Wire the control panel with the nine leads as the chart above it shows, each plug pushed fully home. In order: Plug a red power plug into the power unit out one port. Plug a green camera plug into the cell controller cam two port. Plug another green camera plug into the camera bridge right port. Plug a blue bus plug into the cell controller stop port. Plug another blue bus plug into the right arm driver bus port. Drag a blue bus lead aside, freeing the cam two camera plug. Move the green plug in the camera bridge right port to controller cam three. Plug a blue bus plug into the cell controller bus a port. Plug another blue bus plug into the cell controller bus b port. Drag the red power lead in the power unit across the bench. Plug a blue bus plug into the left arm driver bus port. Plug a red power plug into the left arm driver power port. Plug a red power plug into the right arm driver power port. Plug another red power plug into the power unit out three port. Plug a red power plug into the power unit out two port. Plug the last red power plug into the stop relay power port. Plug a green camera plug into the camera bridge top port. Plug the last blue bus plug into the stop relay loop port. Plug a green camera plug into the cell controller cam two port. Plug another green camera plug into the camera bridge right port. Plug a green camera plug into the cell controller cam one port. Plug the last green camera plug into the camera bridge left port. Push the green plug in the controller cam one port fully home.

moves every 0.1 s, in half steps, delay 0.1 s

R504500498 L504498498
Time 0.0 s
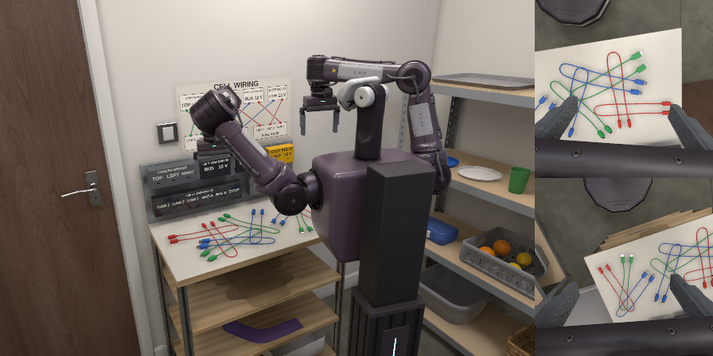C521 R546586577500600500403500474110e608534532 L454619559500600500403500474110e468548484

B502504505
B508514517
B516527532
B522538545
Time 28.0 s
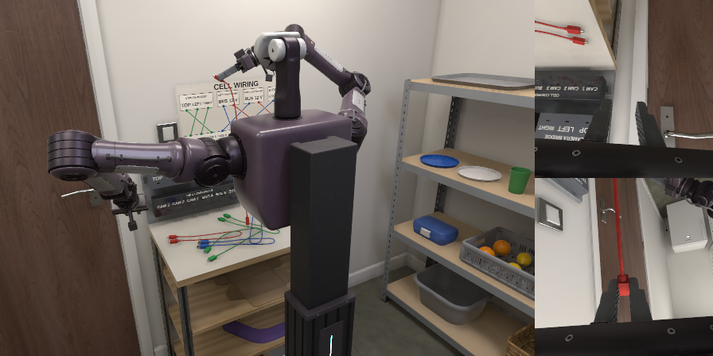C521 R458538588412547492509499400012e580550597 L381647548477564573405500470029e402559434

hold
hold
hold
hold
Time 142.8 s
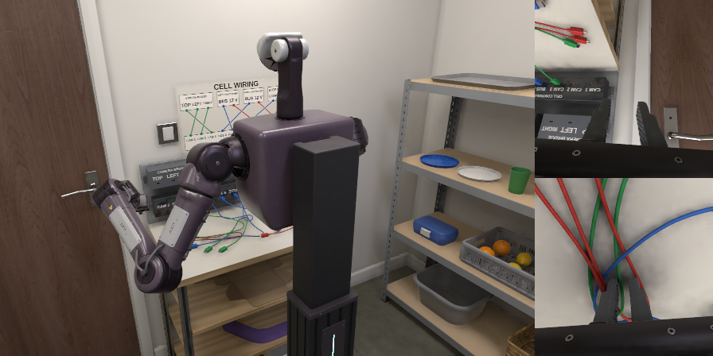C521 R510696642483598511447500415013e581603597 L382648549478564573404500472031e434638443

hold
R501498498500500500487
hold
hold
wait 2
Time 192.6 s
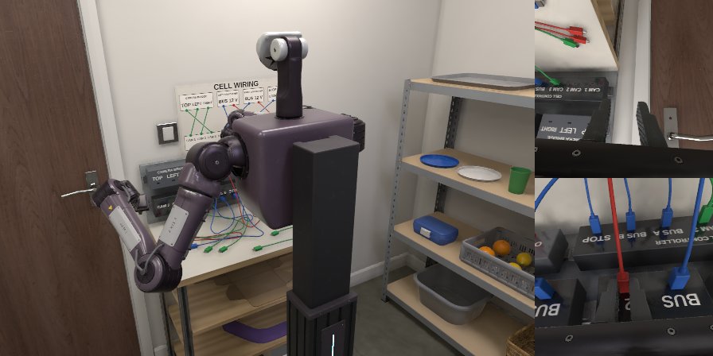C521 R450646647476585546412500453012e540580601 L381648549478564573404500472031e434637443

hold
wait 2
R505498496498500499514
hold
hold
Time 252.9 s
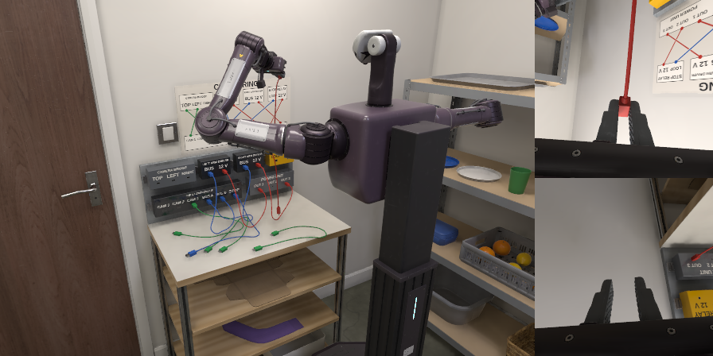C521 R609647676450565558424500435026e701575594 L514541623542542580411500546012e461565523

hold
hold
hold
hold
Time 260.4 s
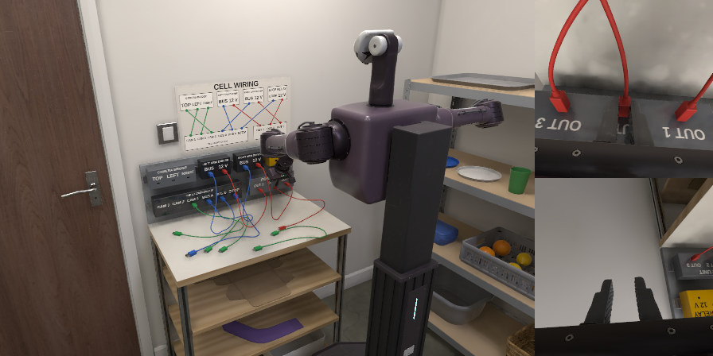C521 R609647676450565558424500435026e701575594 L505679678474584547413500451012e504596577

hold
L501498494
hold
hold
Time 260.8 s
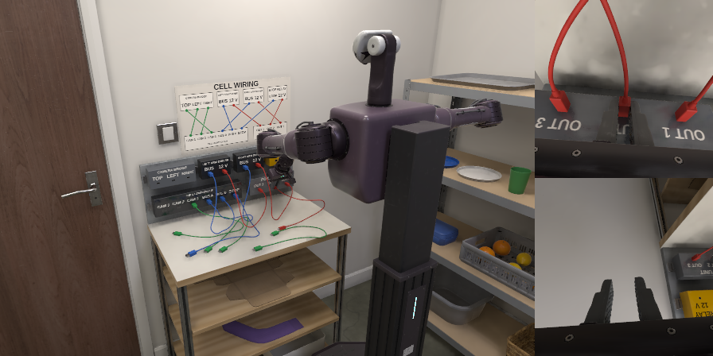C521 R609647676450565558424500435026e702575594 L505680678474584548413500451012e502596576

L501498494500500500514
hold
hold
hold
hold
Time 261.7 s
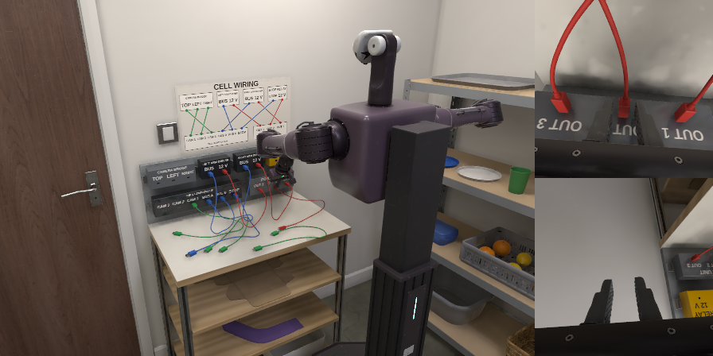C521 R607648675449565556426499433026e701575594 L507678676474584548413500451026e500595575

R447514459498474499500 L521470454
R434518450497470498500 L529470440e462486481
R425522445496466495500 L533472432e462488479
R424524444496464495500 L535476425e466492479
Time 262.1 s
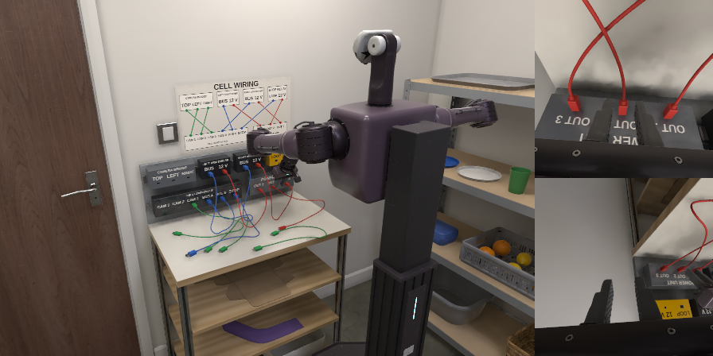C521 R594652665439567542443499418026e698577601 L513672665474584548413500451026e491593570

R424524444496462495500 L522478423500500500500
R423524441496462495500 L503478424502502501500
R421524440496462495500 L477478426503504502500
R420524442496462495500 L455478425505504503500
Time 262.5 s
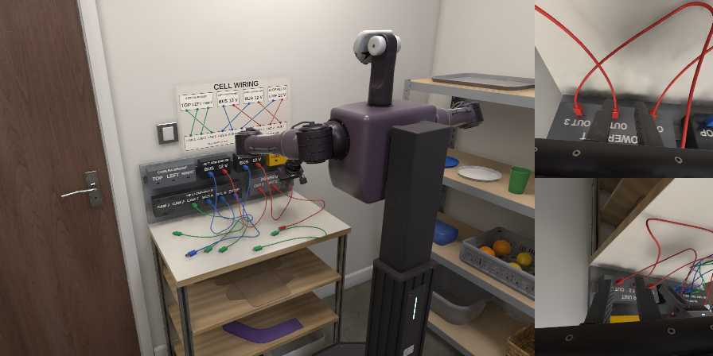C521 R577658653432571521469497405026e690581613 L514667649474582550412500453026e480591561

R422524443497462496500 L438476427507506504500e434480425
R423524441498462495500e434516562 L429476426507506504500e434474413
R423524441498464495500 L426476427507506504500e443478402
R422522443498462495500 L426478427507506504500e444478391
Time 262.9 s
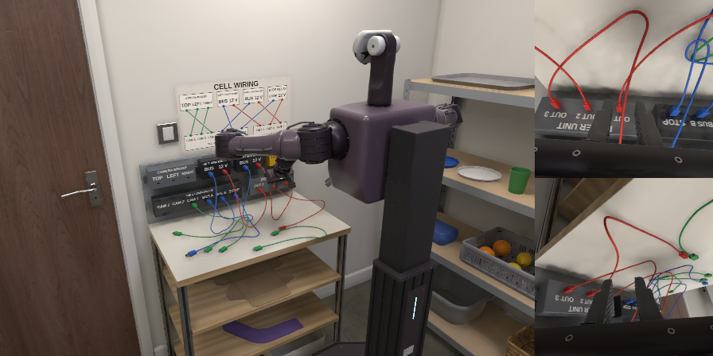C521 R560664640432573500497496400026e676585626 L500662633473579556410500457026e466587541

R425524442498462495500 L425476429507508504500e456478382
R425522442499462493500 L425476429507508504500e465480373
R423524441499462493500 L428476428510506503500e480480367
R422524443500464496500 L428476428510506503500
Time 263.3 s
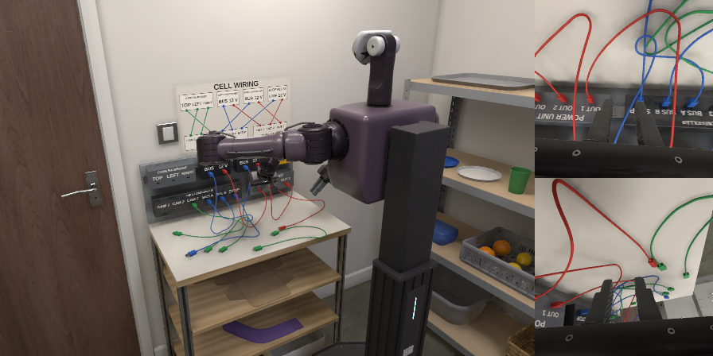C521 R543669628439576480526495404026e656589637 L484657617474575562408500462026e459582513

R425524442500464496500 L425476429508506502500
R428524444501462494500 L426476427508506502500
R429526447501464494500 L428476428510508503500
R434530450501468494500e386506499 L429478431509508505500
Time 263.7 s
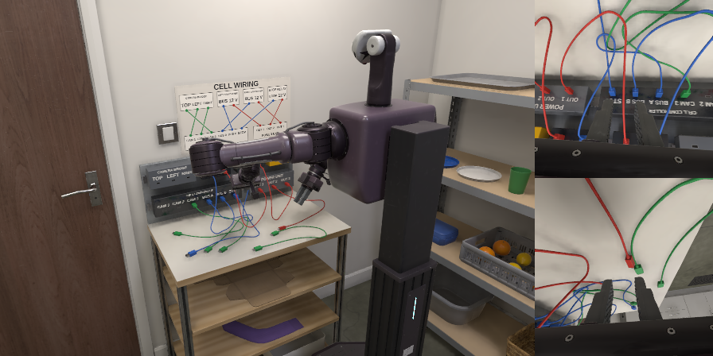C521 R526675615450579464551493414026e631592640 L467652601476570568406501466026e464579483

R447534459502476497500e404508492 L432478433507506504500
R463536472501484498500 L438478438508506502500
R480536482500492500500 L450480449508504502500
R491530491 L466486463505502503500
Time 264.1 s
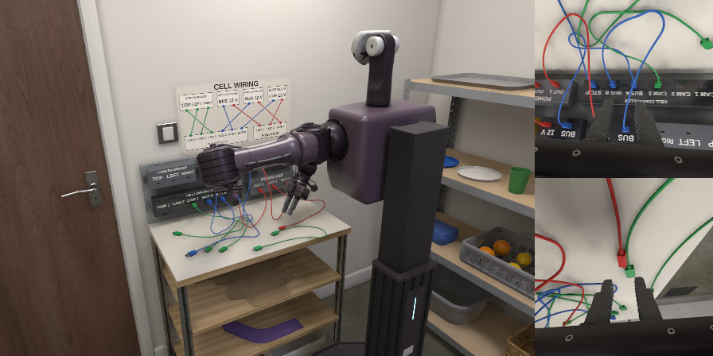C521 R517683608457580458563492422026e615595638 L453648588478565572404500471026e474577466

R499518497502500501500 L483490481
hold
R502498501500500500500 L500498500
hold
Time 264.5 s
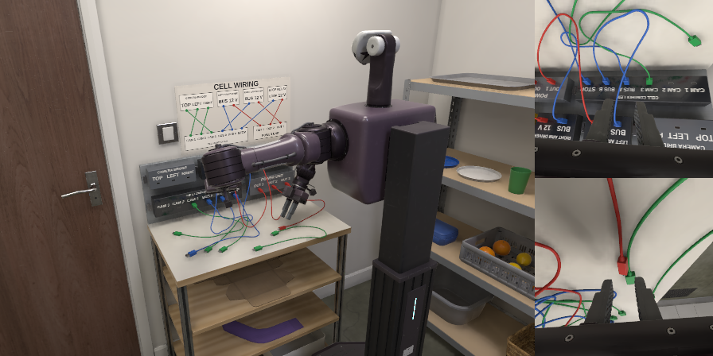C521 R516686608457580458563493422026e614596637 L451647585478564573404500471026e476576463

R503498499
L504498497
hold
R504498500 L504498500
R506498501 L506498501
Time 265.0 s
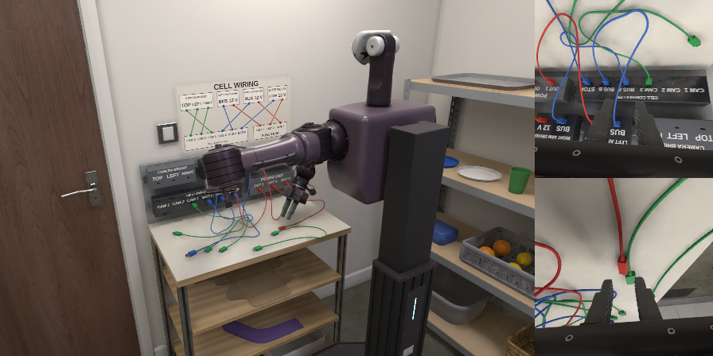C521 R516686608457580458563493422026e615596637 L451647585478564573404500471026e476576463

hold
hold
hold
R498508495497500496500
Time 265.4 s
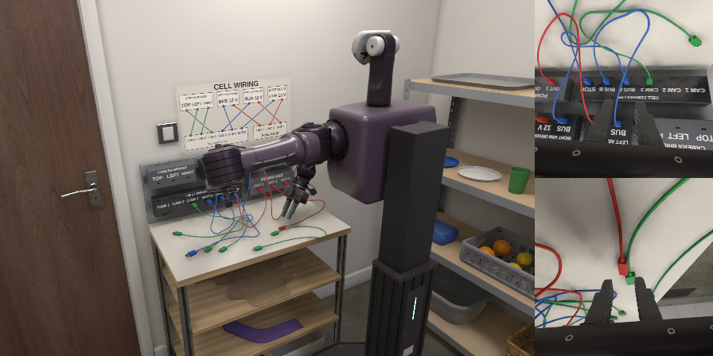C521 R517686608457580458563493422026e615596637 L451647585478564573404500471026e476576463

R493516492492500493500
R492524489490500490500
R491526488491500491500
R493526487494500494500
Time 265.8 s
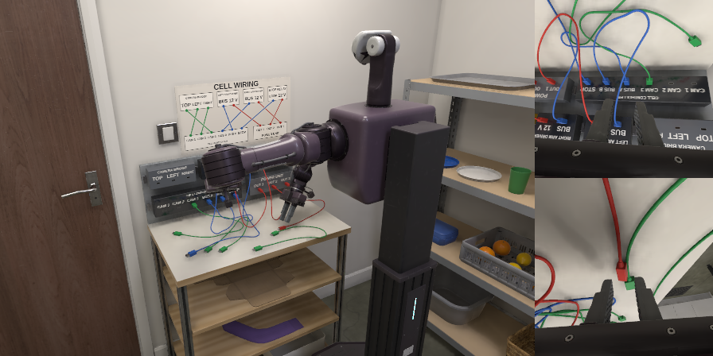C521 R515691606463580453562484423026e608599634 L451647585478564573404500471026e476576463

R497522489497500498500
R499516493498500499500
R500512496
hold
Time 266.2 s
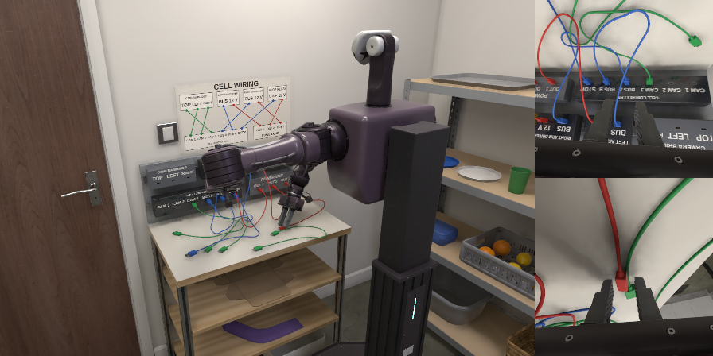C521 R514695604464580451562481424026e605601632 L451647585478564573404500471026e476576463

hold
R503498499500500500474
hold
hold
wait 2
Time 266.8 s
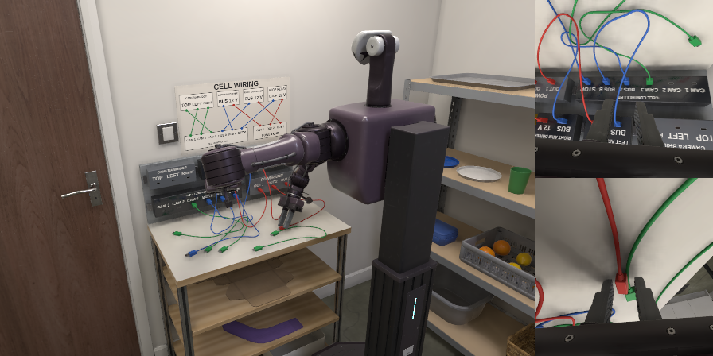C521 R514695604464580451562481424013e605602632 L451647585478564573404500471026e476576463

hold
hold
hold
R504484500
R507466504
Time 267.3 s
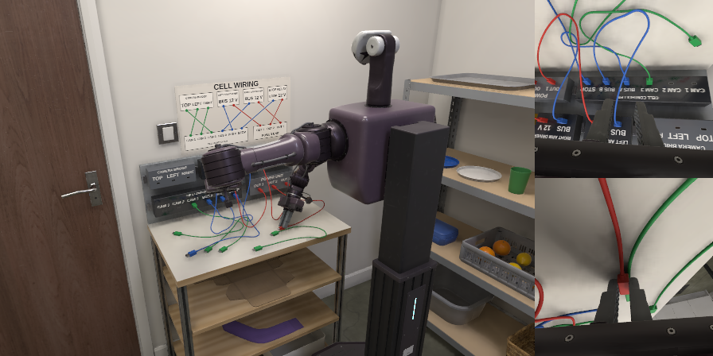C521 R514694604464580451562481424012e606601633 L451647585478564573404500471026e476576463

R510452510502504501500
R513448514502508501500
R515450522502516501500e533472518
R516454529502522501500e541478516
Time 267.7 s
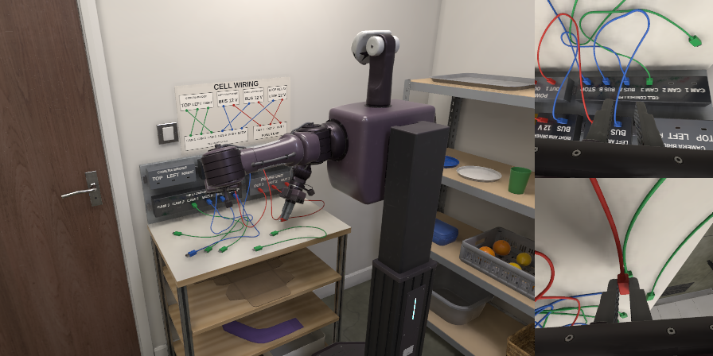C521 R516684608460580455556483419012e613596637 L451647585478564573404500471026e476576463

R516460537502530501500e548490513
R518468542502534501500
R517470544504536500500
R517470544504536500500
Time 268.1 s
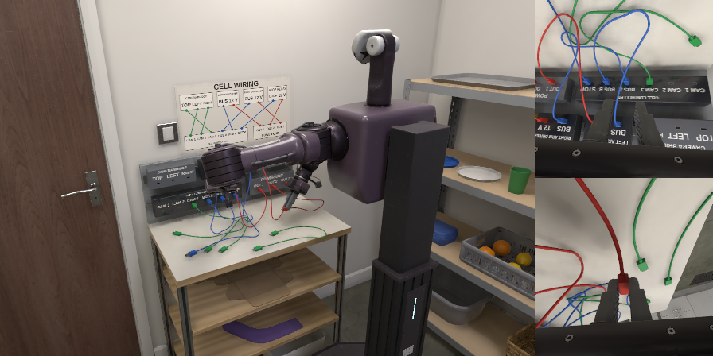C521 R519676617451581468535485408012e624594639 L451647585478564573404500471026e475576463

R517470544504536500500
R519470545504536500500
R519470545504536500500
R516470545504538500500
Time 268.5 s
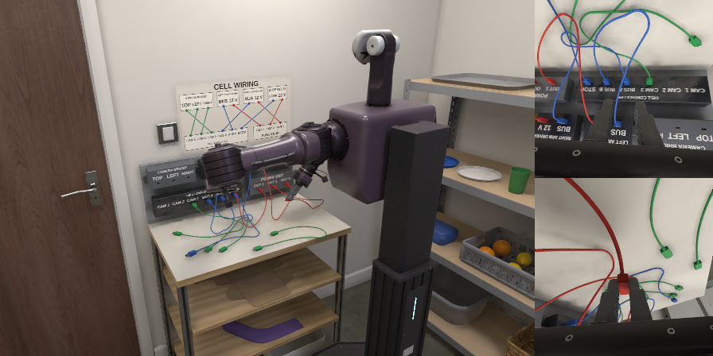C521 R522670627444582486508488401012e634592640 L451647585478564573404500471026e475576463

R516470545504538497500e517484503
R519468545504536497500
R519468545504536497500
R519470545504536497500
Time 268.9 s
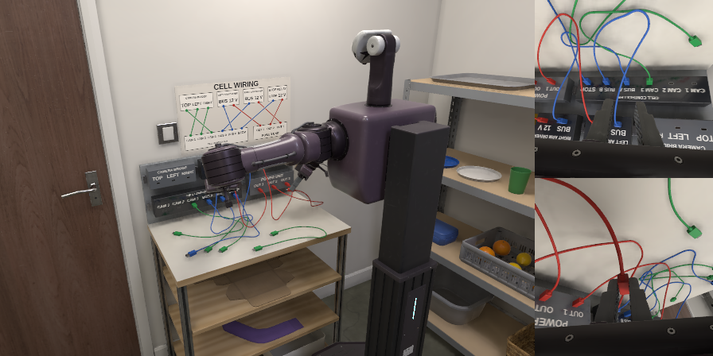C521 R526663637444583504480491403012e638589640 L451647585478564573404500471026e475576463

R516470545504536497500
R517470544504536497500
R519470545504538497500
R519470545504538497500
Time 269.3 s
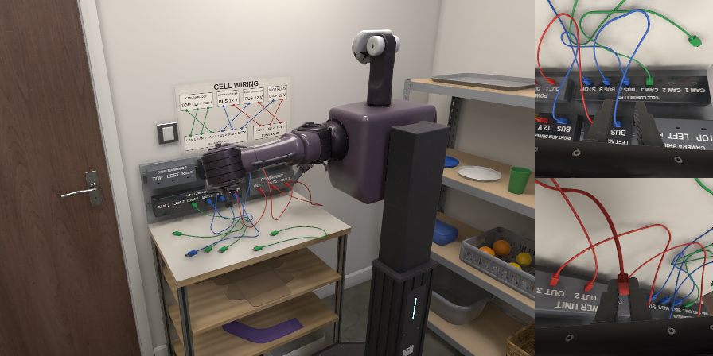C521 R529657647449583521453494412012e638587641 L451647585478564573404500471026e475576463

R519470545504536497500e482478504
R516468545502536497500
R517468544502536497500
R519470545502538497500
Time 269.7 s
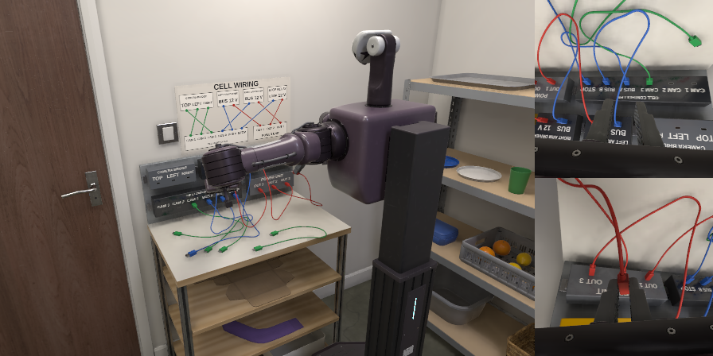C521 R532650657459584536430496428012e634583641 L451647585478564573404500471026e476576463

R517472544502536497500
R514474544502532497500
R505482549502526497500
R497490551500520496500
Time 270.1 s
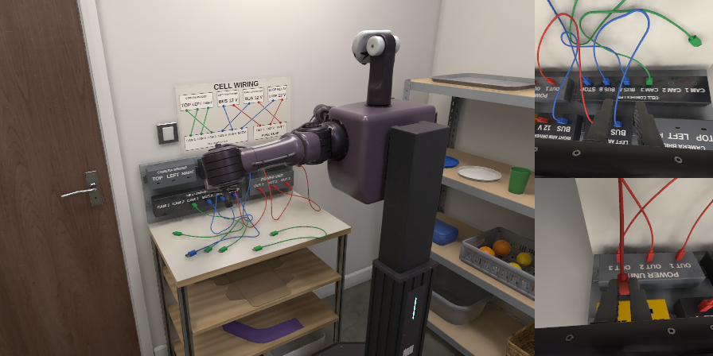C521 R534645668471584545415499447012e628580642 L451647585478564573404500471026e476576463

R489500549501512498500
R484504546
R483506539
R489506528500500500500
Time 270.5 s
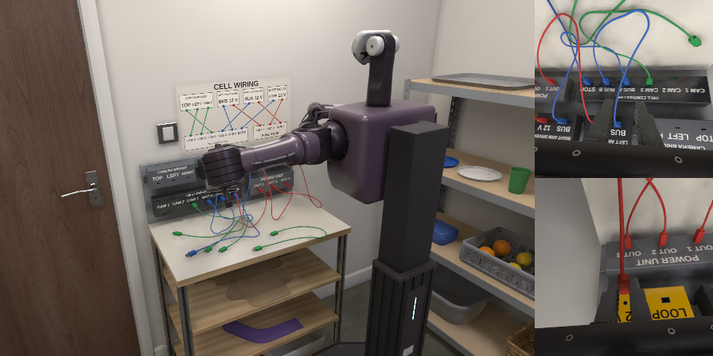C521 R530646678474585547412500452012e622581641 L451647585478564573404500471026e476576463

R495502513
R501500503
hold
hold
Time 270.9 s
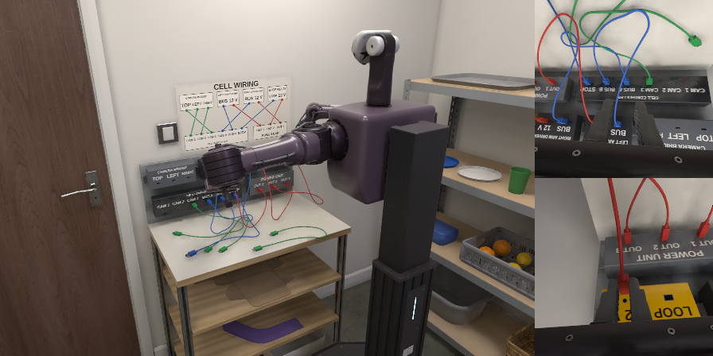C521 R529647680475585547412500452012e621581641 L451647585478564573404500471026e476576463

R503498499
hold
hold
R498498508498500499500e487494499
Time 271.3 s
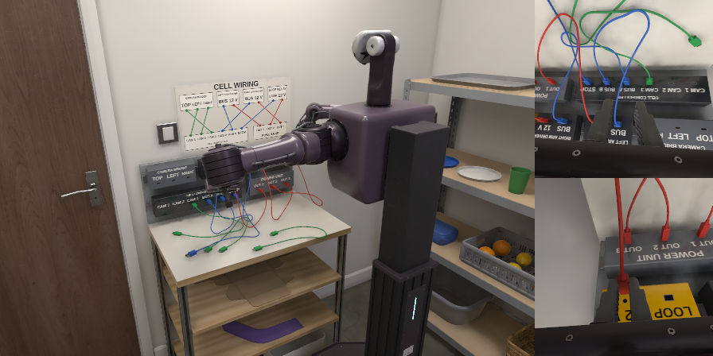C521 R529647680475585547412500452012e621581641 L451647585478564573404500471026e476576463

R495498518e482492499
R494498524498500499500e480496498
R495498522e480498496
R496496516
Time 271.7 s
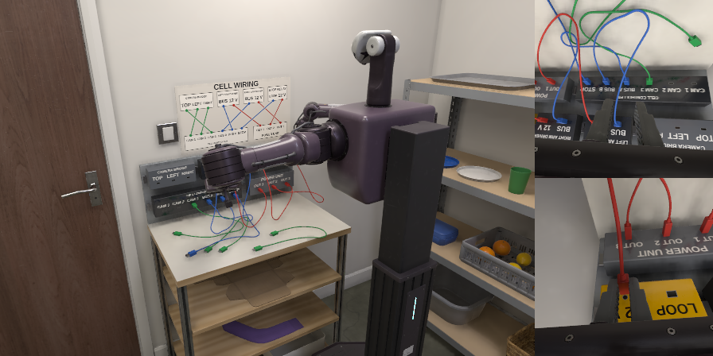C521 R527647685475586546412500452012e617580640 L451647585478564573404500471026e476576463

R497496510
R498498508
R496498511499500502500
R494498515
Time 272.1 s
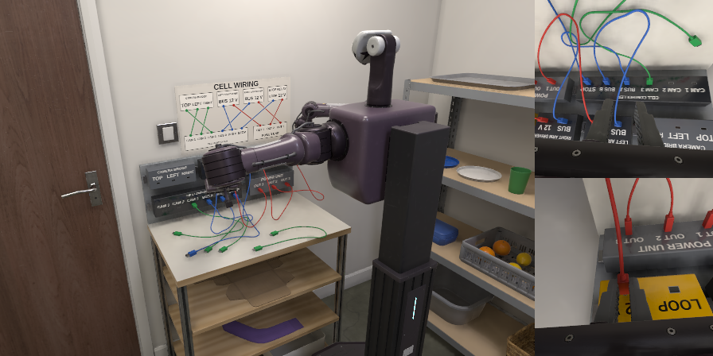C521 R526646686476586545412500452012e615579640 L451647585478564573404500471026e476576463

R492500518 L502500501
R491500520
R490500522503502502500
hold
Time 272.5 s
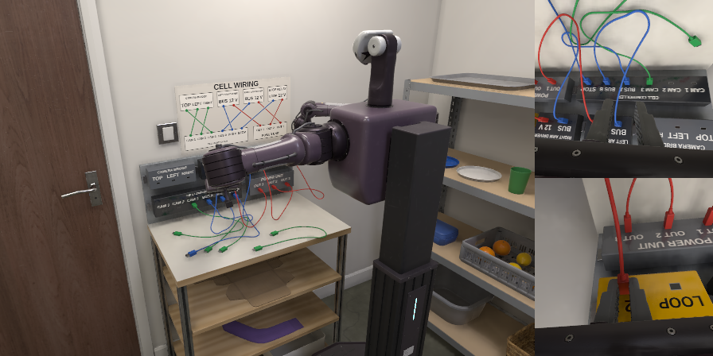C521 R525646688476587544412500452012e613579639 L452647585478564573404500471026e475576464

hold
hold
hold
R492500518
R490500522
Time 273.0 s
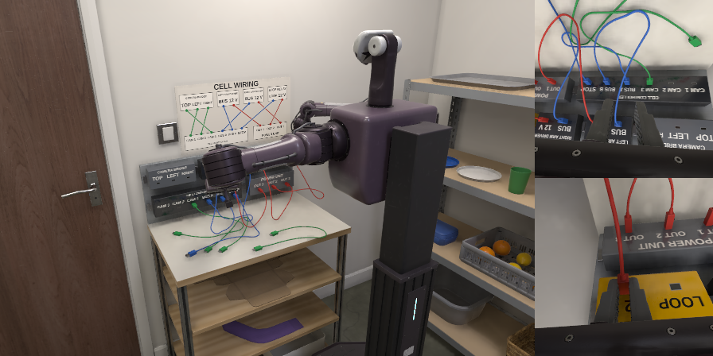C521 R525646688477587544412501452012e612579639 L452647585478564573404500471026e475576464

hold
hold
hold
R493500517
R497500510
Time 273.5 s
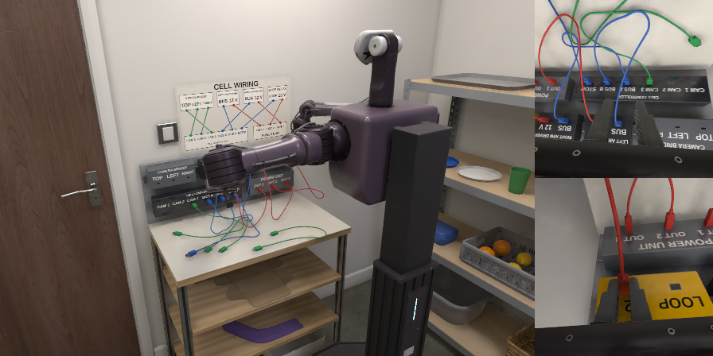C521 R525646688477587544412501452012e612579639 L452647585478564573404500471026e475576464

R501500503
R505500496
hold
hold
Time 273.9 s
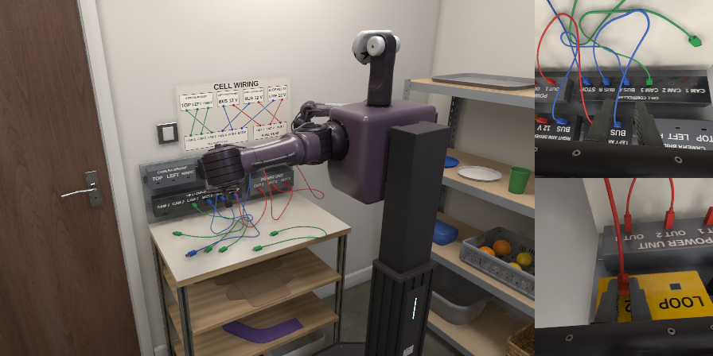C521 R525647688476586545412500452012e615580640 L451647586478565573404500471026e475576464

hold
hold
R505498496500500500514
hold
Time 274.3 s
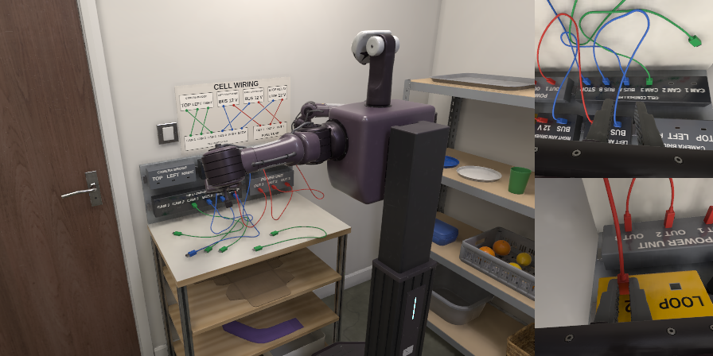C521 R525647688476586546412500452012e615580640 L451647585478564573404500471026e476576463

hold
R505498496
hold
hold
